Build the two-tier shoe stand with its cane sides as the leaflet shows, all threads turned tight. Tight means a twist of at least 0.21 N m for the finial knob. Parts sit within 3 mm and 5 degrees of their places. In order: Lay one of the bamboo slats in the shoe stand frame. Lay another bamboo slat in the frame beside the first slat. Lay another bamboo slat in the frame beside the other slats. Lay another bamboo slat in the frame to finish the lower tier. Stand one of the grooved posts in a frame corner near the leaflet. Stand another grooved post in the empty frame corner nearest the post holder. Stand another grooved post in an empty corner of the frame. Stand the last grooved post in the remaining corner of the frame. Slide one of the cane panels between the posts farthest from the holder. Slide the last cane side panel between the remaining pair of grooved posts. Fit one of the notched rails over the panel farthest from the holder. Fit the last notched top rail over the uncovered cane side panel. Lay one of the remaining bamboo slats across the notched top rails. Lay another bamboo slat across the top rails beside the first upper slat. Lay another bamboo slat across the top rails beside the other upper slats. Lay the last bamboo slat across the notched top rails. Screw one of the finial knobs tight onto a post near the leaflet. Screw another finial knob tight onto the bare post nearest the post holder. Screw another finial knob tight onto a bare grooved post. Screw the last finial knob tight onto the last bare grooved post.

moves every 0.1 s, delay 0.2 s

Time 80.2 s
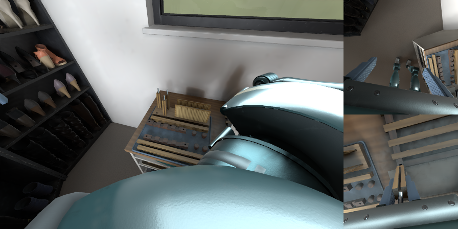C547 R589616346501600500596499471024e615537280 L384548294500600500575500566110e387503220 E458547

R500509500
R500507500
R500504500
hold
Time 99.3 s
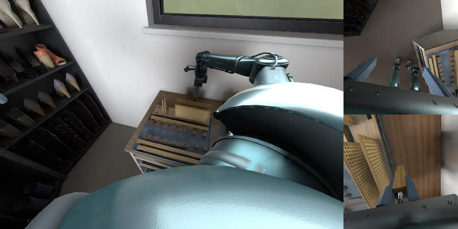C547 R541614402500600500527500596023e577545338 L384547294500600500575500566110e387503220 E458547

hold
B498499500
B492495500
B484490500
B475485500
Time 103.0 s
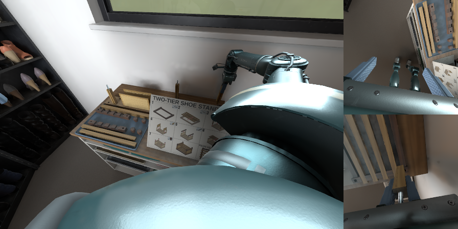C547 R586613407500600500529500596023e584543333 L384547294500600500575500566110e387503220 E458547

hold
hold
hold
hold
hold
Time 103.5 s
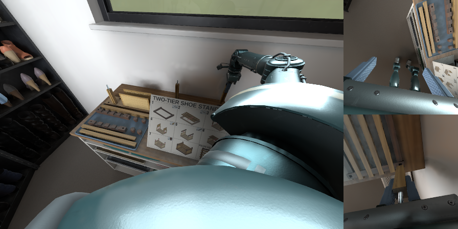C547 R590613407501600500529500596023e583544334 L384547294500600500575500566110e387503220 E458547

R499499500
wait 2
R500500500
hold
R500501500
R500507499
R500513499
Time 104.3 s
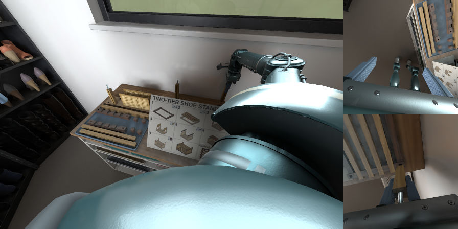C547 R589613407500600500529500596023e583544334 L384547294500600500575500566110e387503220 E458547

R500514499
R500511500
R500509500
R500507500
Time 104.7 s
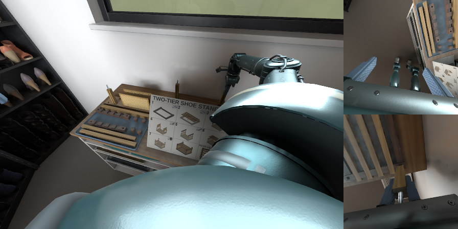C547 R589618407501600500529500596023e582546334 L384547294500600500575500566110e387503220 E458547

hold
hold
hold
R500505500
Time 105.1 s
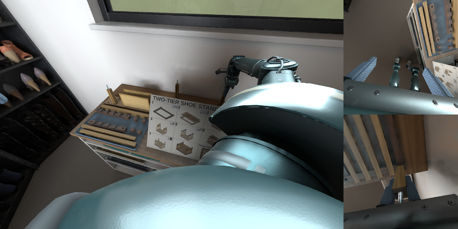C547 R589620407501600500529500596023e582546334 L384547294500600500575500566110e387503220 E458547

R500510500
R500511500
R500508500
R500504500
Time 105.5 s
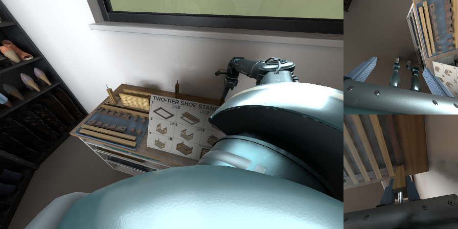C547 R589623407501600500529500596023e581548335 L384547294500600500575500566110e387503220 E458547

hold
hold
R500500500500500500517
hold
hold
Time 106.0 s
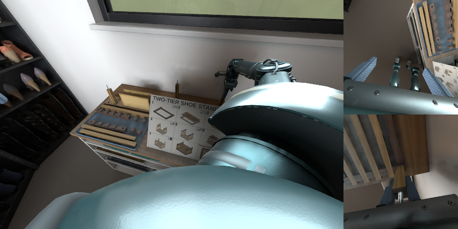C547 R589624407501600500529500596023e580548335 L384547294500600500575500566110e387503220 E458547

hold
R500498500
R500489500
R500475500
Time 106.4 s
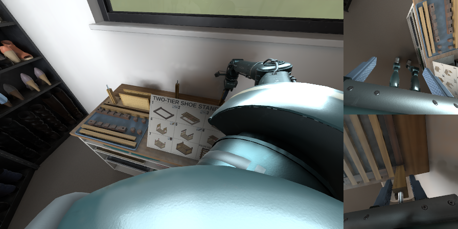C547 R589624407501600500529500596040e580548335 L384547294500600500575500566110e387503220 E458547

R498458500500499500500
R493449499500497500500
R475457494500490500500
R455472490500482500500
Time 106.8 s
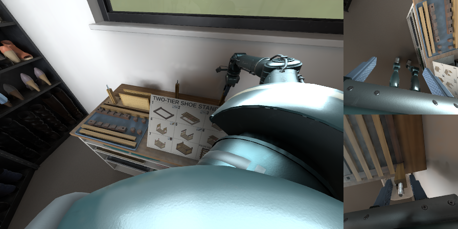C547 R588608407500600500527500596040e585542332 L384547294500600500575500566110e387503220 E458547

R442487489500478500500
R438496488500477500500
R437500487499476500500
R437500486499475500500
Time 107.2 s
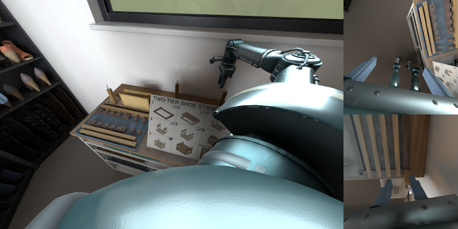C547 R569600403501600501502499600040e588540331 L384547294500600499575500566110e387503220 E458547

R437499487500475500500e485501513
R437499488500476501500
R438498488500477501500
R438499487499476500500
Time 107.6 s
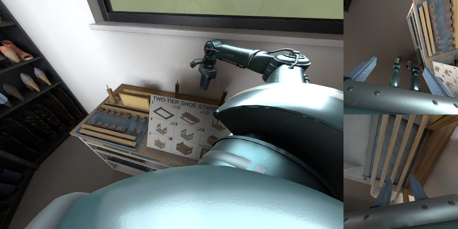C547 R541600398501600501465499594040e581541336 L384547294500600499575500566110e387503220 E458547

R438499488499476500500
R437499488500476500500
R438499487500476501500
R438499487500476501500e460500513
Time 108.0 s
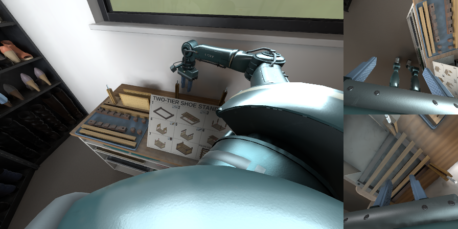C547 R514600393501600500434500575040e567544343 L384547294500600499575500566110e387503220 E458547

R438499488500476500500
R438499488500476500500
R441499488500477500500
R446499490500479500500
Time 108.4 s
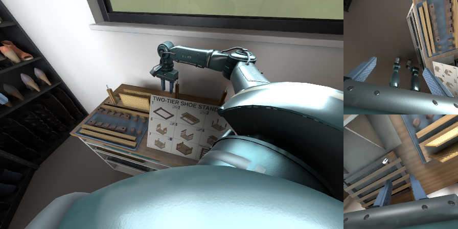C547 R487600387500600500411500546040e547545348 L384548294500600500575500566110e387503220 E458547

R459499492500485500500
R474500495500490501500
R488500498
hold
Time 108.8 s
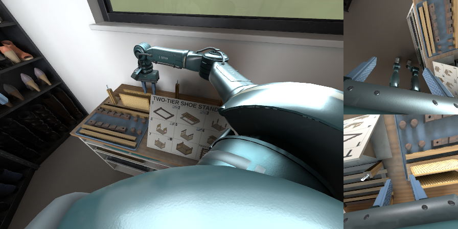C547 R466599383501600500402501521040e531545349 L384548294500600500575500566110e387503220 E458547

R500500500501500500500
hold
hold
B501501500
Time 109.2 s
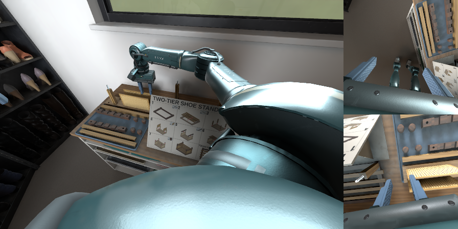C547 R464599383500600500402500518040e531545348 L384548294500600500575500566110e387503220 E458547

B504503499
B511507498
B519513497
B526518495
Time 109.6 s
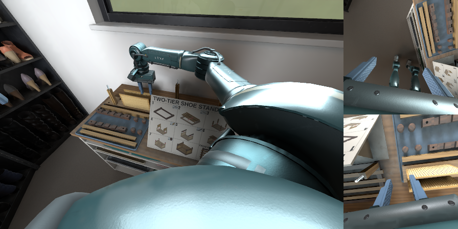C547 R464599383500600501402500518040e529545349 L384547294500600500575500566110e386503220 E458547

B533523493
B539527492
B543530492
B547533491
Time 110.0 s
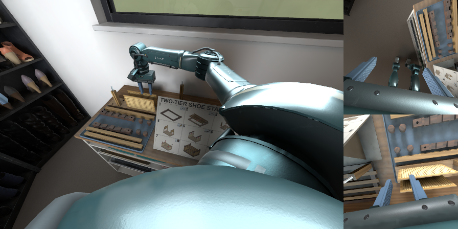C547 R464599383500600501402500518040e528545349 L384547294500600500575501566110e384503221 E458547

B550535490
B552536490
B552535490
B551535490
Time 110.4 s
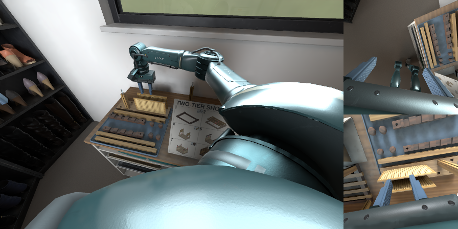C547 R464599383500600501402500518040e528545349 L384548294500600500575500566110e384503221 E458547

B549534490
B546532491
B542529492
B537525493
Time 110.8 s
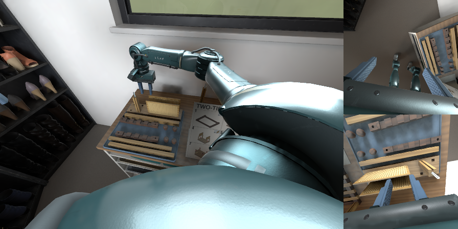C547 R464599383500600500402500518040e528545349 L384548294500600500575500566110e385503221 E458547

B530521494
B523516496
B516511497
R501499500 B509506498
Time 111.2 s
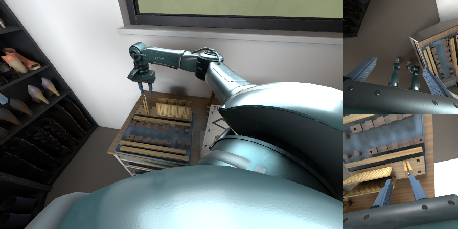C547 R464599383500600500402500518040e530545348 L384548294500600499575500566110e386503220 E458547

hold
hold
hold
hold
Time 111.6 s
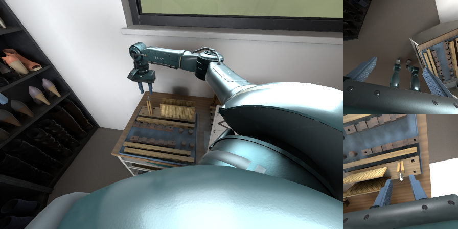C547 R464599383500600500402500518040e531545348 L384548294500600499575500566110e388503220 E458547

hold
R501504502
R502507505500501500500
R502508505
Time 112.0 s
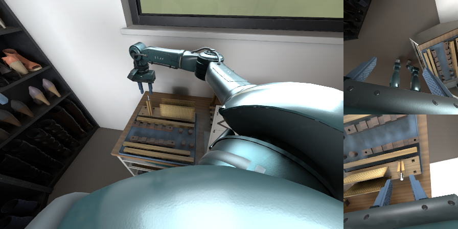C547 R464599383500600500402500518040e531545348 L384548294500600500575500566110e387503220 E458547

R501507504
R501504502499500500500
hold
hold
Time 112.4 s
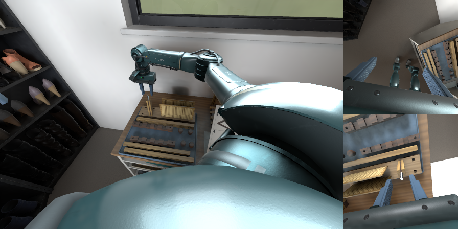C547 R465602385500600500402500519040e530546348 L384548294500600500575500566110e387503220 E458547

hold
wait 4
R500508500
R500518500
R500526500
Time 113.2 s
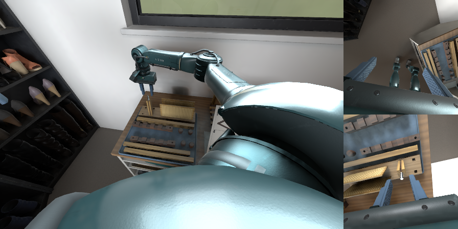C547 R465603385500600500402500519040e530547348 L384548294500600500575500566110e387503220 E458547

R499529500
R499530500
R499529500
R500524500
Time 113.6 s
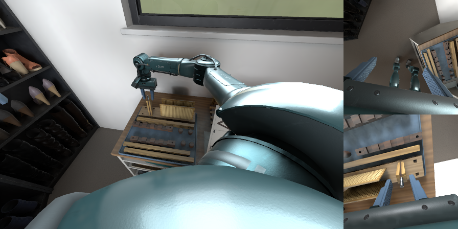C547 R465614385500600499402500519040e528552347 L384548294500600500575500566110e387503220 E458547

R499517500
R500509500501500500500
hold
hold
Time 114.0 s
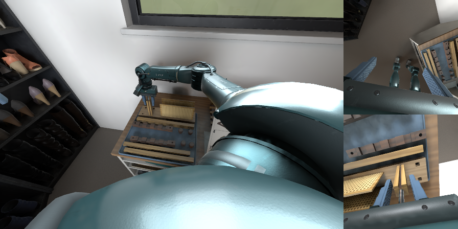C547 R464623385500600500402500519040e527555346 L384548294500600500575500566110e387503220 E458547

R500500500500500500460
hold
hold
hold
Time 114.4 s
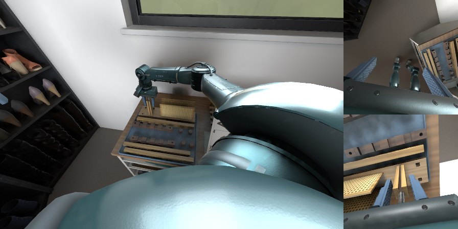C547 R465624385500600500402500519034e527555347 L384548294500600500575500566110e387503220 E458547

hold
hold
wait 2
R500488500
R501475500
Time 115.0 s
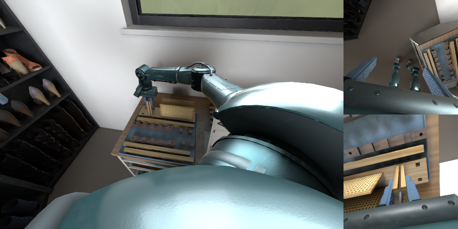C547 R465624385500600500402500519024e527555346 L384548294500600500575500566110e387503220 E458547

R504458500500502500500
R508448498500505500500
R515442497500509500500
R521443495499513500500
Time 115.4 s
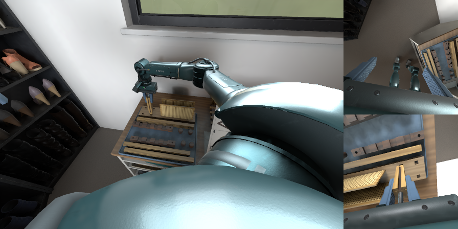C547 R466610385500600501402500521024e532548348 L384548294500600500575500566110e387503220 E458547

R529447493499519500500
R538454491500524499500
R549468489500530499500
R557481487499535500500
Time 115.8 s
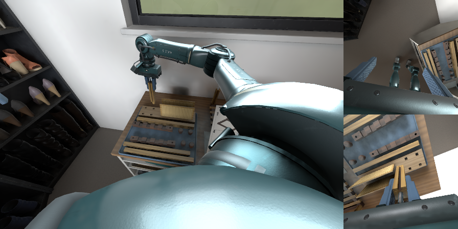C547 R476587382500600501410500543024e545540349 L384548294500600500575500566110e387503220 E458547

R560489486499538500500
R562492485499539500500
R562492485499539500500
R561492485499539500500
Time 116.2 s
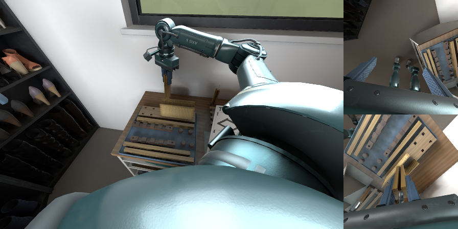C547 R500578377500600501443500582024e569538342 L384548294500600500575500566110e387503220 E458547

R558493486500537500500
R552493488500533500500
R539495491499525499500
R525497494499516499500
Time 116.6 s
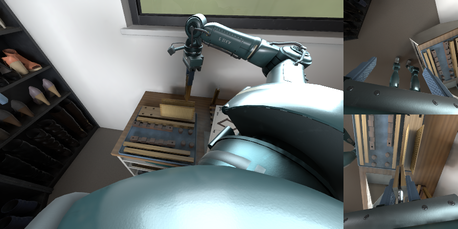C547 R526575370500600501496499600024e589537329 L384548294500600500575500566110e387503220 E458547

R512499498500508500500
R504500500500503500500
hold
R500500500
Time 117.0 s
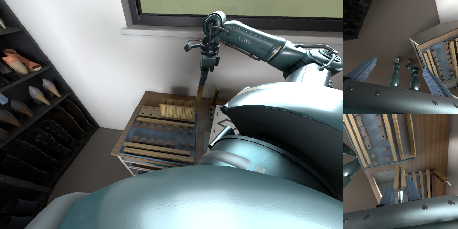C547 R535573368500600500517500599024e594537325 L384548294500600500575500566110e387503220 E458547

B499499500
B495495499
B487489498
B477481496
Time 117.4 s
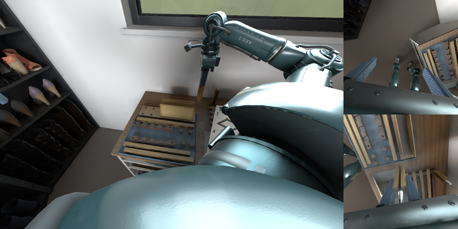C547 R535573368501600500517500599024e594537325 L384548294500600500575500566110e388503220 E458547

B469475495
B465471494
B463469494
B464469494
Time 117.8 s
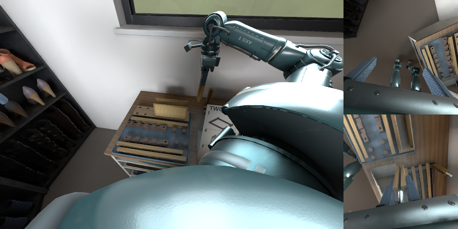C547 R535574368500600500517500599024e596537324 L384548294500600500575500566110e390503220 E458547

B467472495
B473477496
B481484497
B490492498
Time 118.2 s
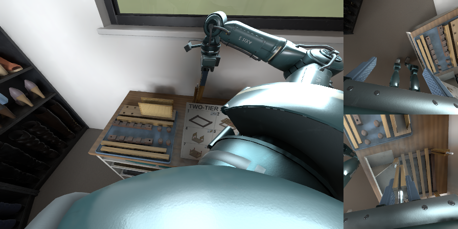C547 R535574368500600500517500599024e595537324 L384547294500600500575501566110e388503220 E458547

hold
hold
hold
hold
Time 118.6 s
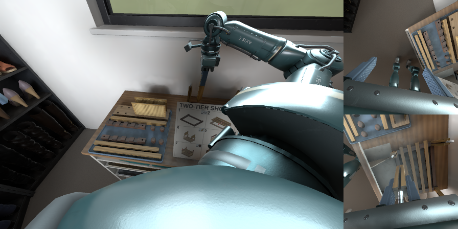C547 R535574368500600500517500599024e593537325 L384548294500600500575501566110e387503220 E458547

hold
hold
hold
R510505499500506500500
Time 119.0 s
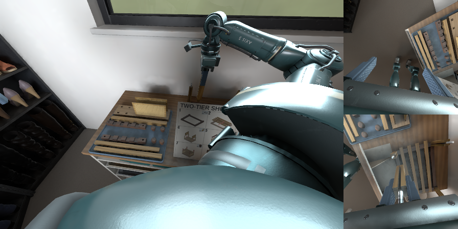C547 R535574368500600500517500599024e594537325 L384548294500600500575500566110e387503220 E458547

R521511498500513500500
R534519496500521500500
R545524495500527500500
R551527495500531500500
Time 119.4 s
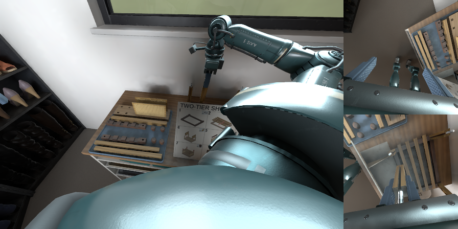C547 R544578367501600500535500594024e599537318 L384548294500600500575500566110e387503220 E458547

R552528495500532500500
R553528495500533500500e518498465
R554528495500533500500
R553528495500532500500
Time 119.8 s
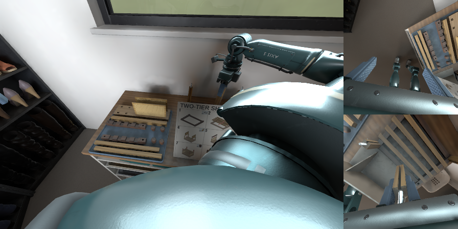C547 R567591365500600500574500567024e608535303 L384548294500600500575500566110e387503220 E458547

R553529494500532500500
R553528495500533499500
R553528495500532499500e504501486
R550527494500530500500e504506487
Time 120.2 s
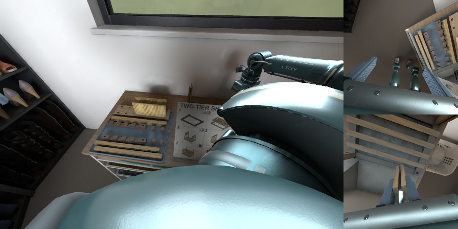C547 R590603362500600499597500524024e612533293 L384548294500600500575500566110e387503220 E458547

R542523493500526500500
R525514487500517499500
R509506481500507499500
R500500480
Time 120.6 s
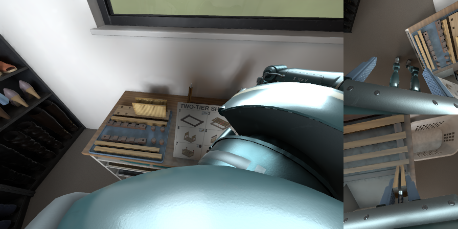C547 R607614357500600499599499485024e613535288 L384548294500600499575500566110e387503219 E458547

R498499484
R498500491
hold
hold
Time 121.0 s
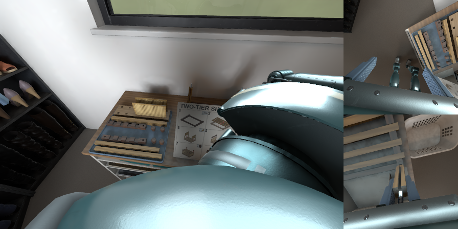C547 R607614352501600500599499485024e614533282 L384548294500600500575500566110e387503220 E458547

hold
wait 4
R499505501500501500500
R499511501
R500512500
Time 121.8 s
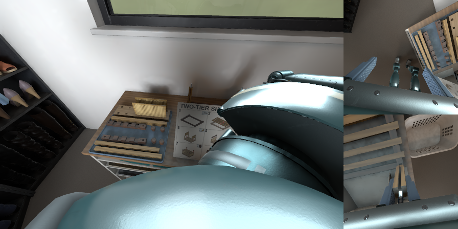C547 R607614352501600499599499485024e614533282 L384548294500600500575500566110e387503220 E458547

R500510500e500505501
R500508500
R500506500
R500503500
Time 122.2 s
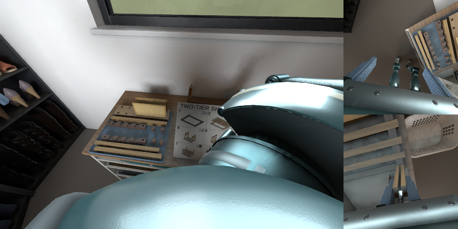C547 R607618352501600499599499484024e614534284 L384548294500600500575500566110e387503220 E458547

hold
hold
R500505500
R500510500
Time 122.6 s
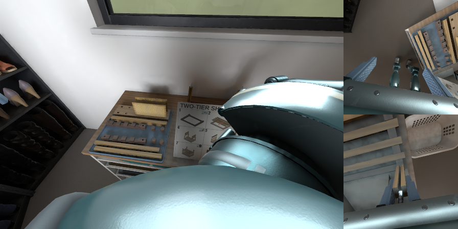C547 R607620352501600499599499484024e614534284 L384548294500600500575500566110e387503220 E458547

R500510500
R500507500
R500504500
hold
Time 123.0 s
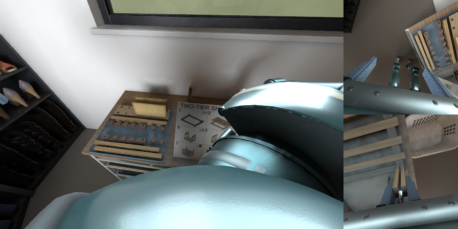C547 R607623352501600499599499484024e614535285 L384548294500600500575500566110e387503220 E458547

hold
R500500500500500500516
hold
hold
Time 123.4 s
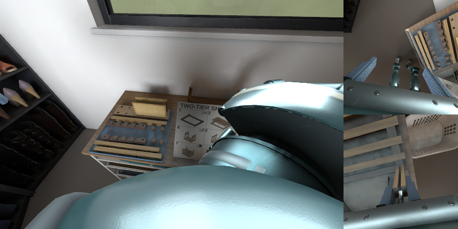C547 R607624352501600499599499484027e614535285 L384548294500600500575500566110e387503220 E458547

hold
R500498500
R500489500
R500476500e501495492
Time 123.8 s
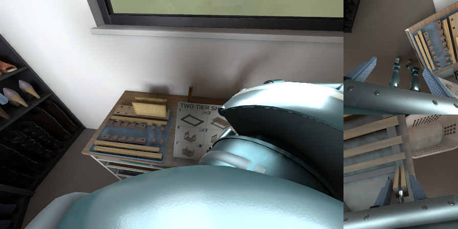C547 R607624352501600499599499484040e614535285 L384548294500600500575500566110e387503220 E458547

R500460500e502494486
R497449501500499500482
R483450503500495500500
R467459506499489500500
